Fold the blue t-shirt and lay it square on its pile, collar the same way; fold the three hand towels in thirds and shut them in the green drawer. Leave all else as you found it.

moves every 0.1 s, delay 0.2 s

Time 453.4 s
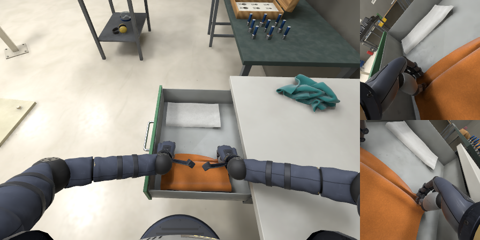C554 R547683327504600501499499600000t516544622i519560625m504558624r487553622l473556609e612598273 L490685333497600505491505401020t514472624i521437626m504437625r487437622l472435609e416608285 E500554

L499503498t501495500i500506500m500505500r500505500l500505500
Lt500495500i500506500m500505500r500505500l500505500
Lt500495500i500507500m500505500r500505500l500505500
L499503498t500495500i500507499m500505500r500506500l500505500
Lt500494500i500507498m501506500r501506500l500505500
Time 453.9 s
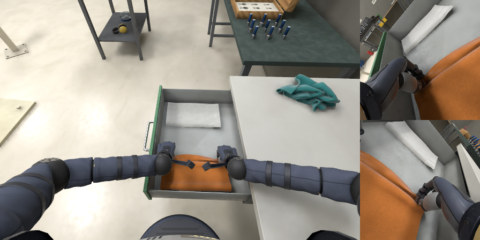C554 R547683327504600501499499600000t516544622i519560625m504558624r487553622l473556609e612598273 L490685333497600505491505401005t515466625i521446626m503445625r487445622l472443609e416608285 E500554

Lt500493499m501506499r501506500l500505500
Lt500495499i500504499m501503499l500505500
Lt501490497i499507498m500504498
L500503498t501486495i499510496m500505497
hold
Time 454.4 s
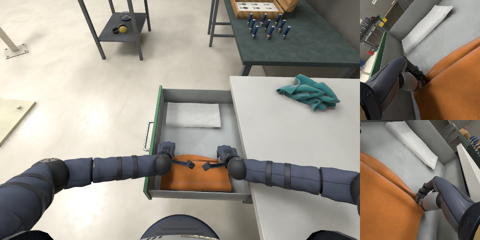C554 R547683327504600501499499600000t516544622i519560625m504558624r487553622l473556609e612598273 L490685333497600505491505401002t515465625i521447626m504447627r488453622l472450609e416608285 E500554

hold
Lt501486496
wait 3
R500497503 L499498501t502477491i498515494m501508496
R500494507501500500500 L499494503499500500500t504465483i497522490m501511494
R500490510 L499488506t505459478i497525488m501513493
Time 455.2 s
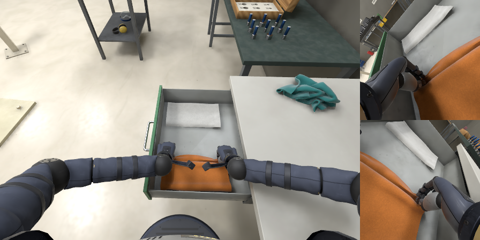C554 R547683327504600501499499600000t516544622i519560625m504558624r487553622l473556609e612598273 L490685332497600505491505401001t515464625i522448626m504447626r488453622l472452609e416608285 E500554

R500487510502499500500 L499483508499500500500
R500485510 L499482508
R500484510 L500482507
R501483510 L501482507
R501483509 L500483507501500501500e498492508
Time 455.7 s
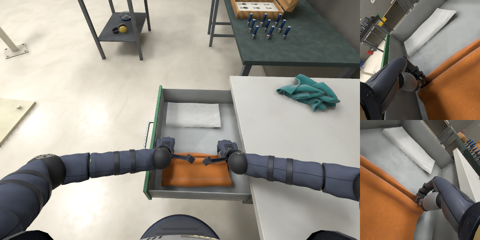C554 R547677332503600504498496600000t516544622i519560625m504558624r487553622l473556609e613596274 L489678335497600504491504400000t515463625i522448626m502449626r488453622l472452609e414606287 E500554

R500482508501500500500 L500482507e498491508
R500482507 L500482507e497492506
R500481507 L501482506e497493505
R500482506 L500482505e497493505
R500481505501500500500 L500482504501500500500e496493505
